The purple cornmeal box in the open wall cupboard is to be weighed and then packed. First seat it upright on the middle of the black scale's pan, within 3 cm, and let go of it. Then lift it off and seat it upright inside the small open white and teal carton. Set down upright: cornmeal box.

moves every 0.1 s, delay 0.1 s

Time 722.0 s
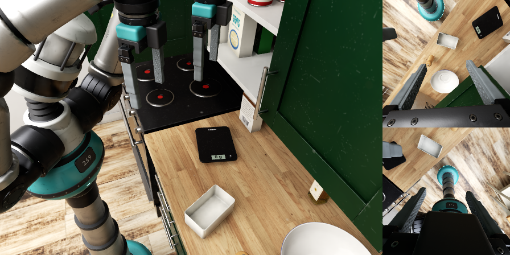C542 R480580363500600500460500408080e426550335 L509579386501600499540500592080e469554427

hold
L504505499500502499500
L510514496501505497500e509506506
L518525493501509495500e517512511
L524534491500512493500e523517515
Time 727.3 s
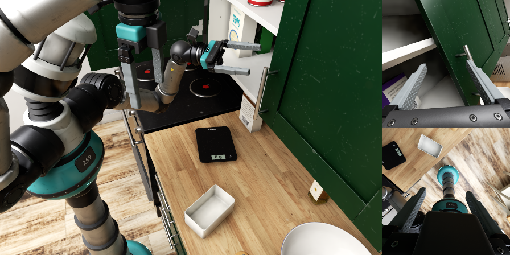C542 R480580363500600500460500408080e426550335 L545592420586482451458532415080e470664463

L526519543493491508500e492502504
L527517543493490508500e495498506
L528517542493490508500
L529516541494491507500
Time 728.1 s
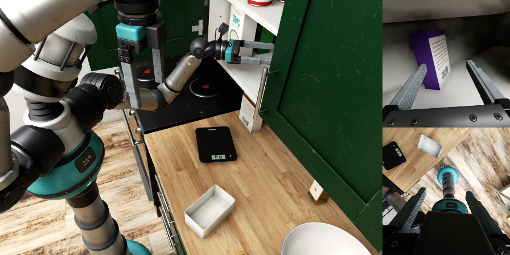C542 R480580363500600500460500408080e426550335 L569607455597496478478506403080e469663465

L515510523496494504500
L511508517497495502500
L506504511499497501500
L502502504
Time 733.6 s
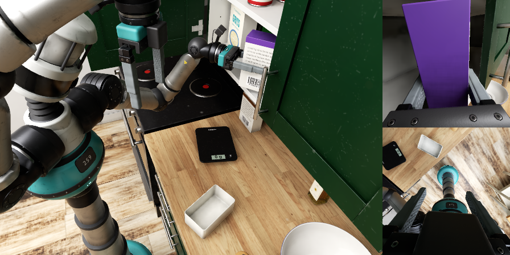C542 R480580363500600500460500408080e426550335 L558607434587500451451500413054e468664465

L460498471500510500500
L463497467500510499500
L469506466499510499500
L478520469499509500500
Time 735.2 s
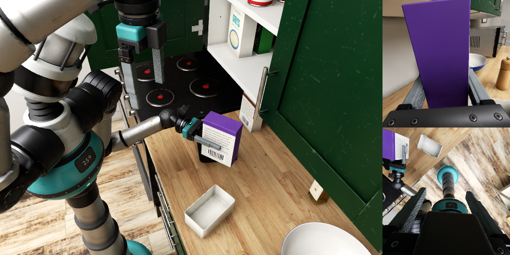C542 R480580363500600500460500408080e426550335 L531673417585499448448499415054e417688428

L488532549501499500500
L490526552500499500500
L495521555500499500500
L500516557500499500500
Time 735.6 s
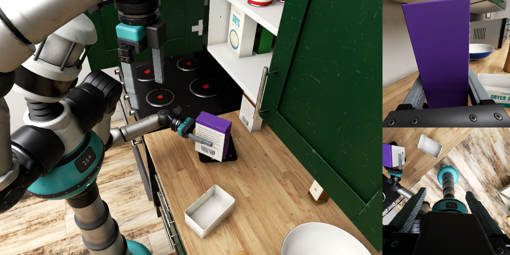C542 R480580363500600500460500408080e426550335 L526688438586500449449500414054e416687434

L505512557500499500500
L510509555500498500500
L513509549
L513511539500498500500
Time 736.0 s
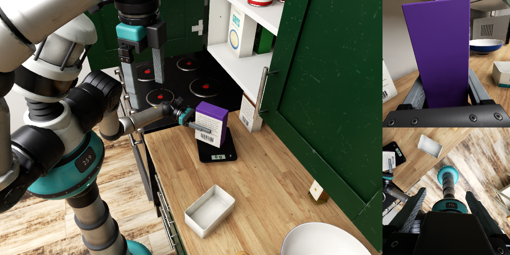C542 R480580363500600500460500408080e426550335 L527695463587499450450500413054e426684448

L511515527
L507518515
L503515506
hold
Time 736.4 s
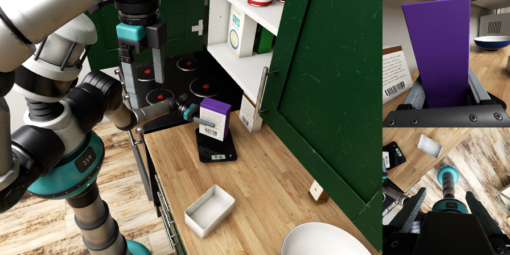C542 R480580363500600500460500408080e426550335 L532701476587499451451500413054e437680456

L500500499
hold
hold
L500500500
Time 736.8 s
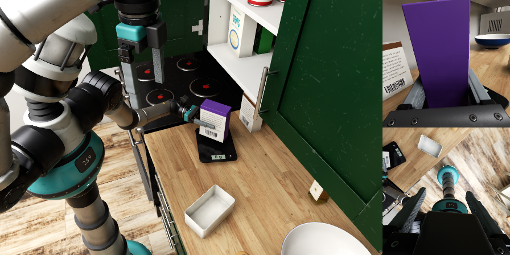C542 R480580363500600500460500408080e426550335 L532703476587500452452500413054e438680457

L500502500
L500504500
L500505500
L500505500
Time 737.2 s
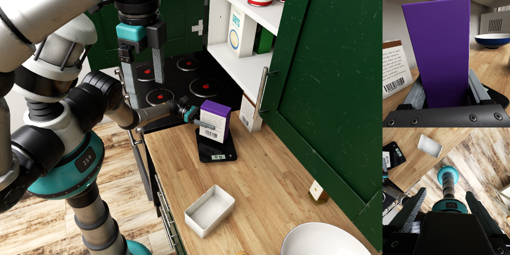C542 R480580363500600500460500408080e426550335 L532705476587500452452500413054e439680457

L500504500
L500504500
L500504500
L500504500
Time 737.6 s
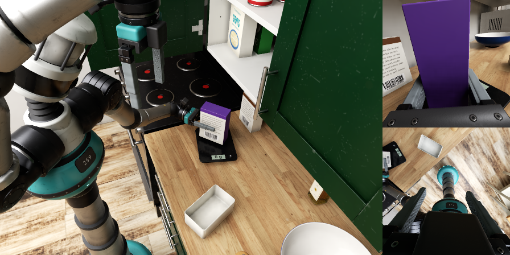C542 R480580363500600500460500408080e426550335 L532707476587500452452500413054e441680457

L500504499
L499505499
L499505500
L500504500
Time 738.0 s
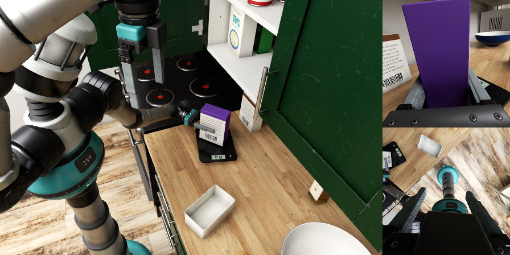C542 R480580363500600500460500408080e426550335 L532710476587500452452500413054e442679457

L500504500
L500505500
L500499500
hold
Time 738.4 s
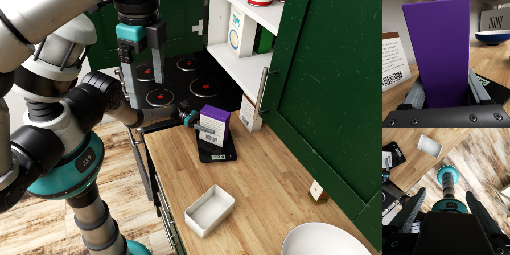C542 R480580363500600500460500408080e426550335 L532711476587499452452500413054e444679458

L500499500
hold
hold
hold
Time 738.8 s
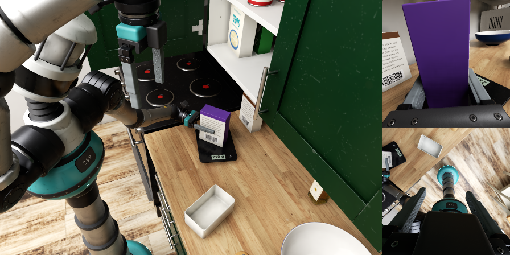C542 R480580363500600500460500408080e426550335 L532711476588499452452500412054e444679458

L500500500500500500526
hold
hold
hold
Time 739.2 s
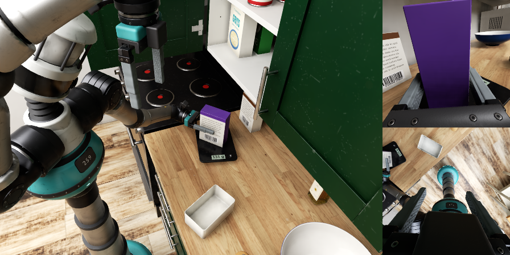C542 R480580363500600500460500408080e426550335 L532710476588499452452500412068e444679458

hold
hold
L499500500500500501500
L499500501502500505500
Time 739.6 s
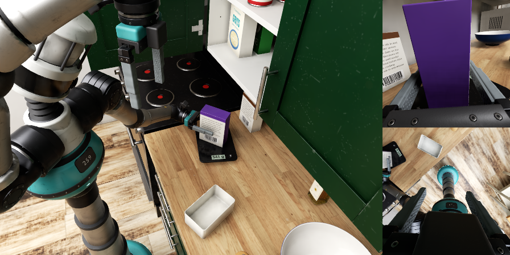C542 R480580363500600500460500408080e426550335 L532711476588499452452500412080e444679458

L499499502505500509500
L498497502506500511500
L498495501506500511500
L498494500506500511500
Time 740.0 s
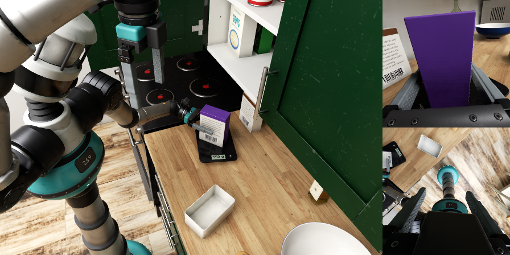C542 R480580363500600500460500408080e426550335 L532710477587512452452499412080e437679458

L498492500507500511500
L498492500507500511500
L498492500506500511500
L498494501506500511500
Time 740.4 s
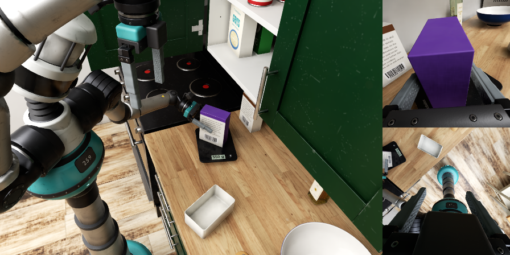C542 R480580363500600500460500408080e426550335 L531707477583531454452500412080e429676462

L498495502506500511500
L498496502505500510500
L498497501504500509500
L499498501503500505500
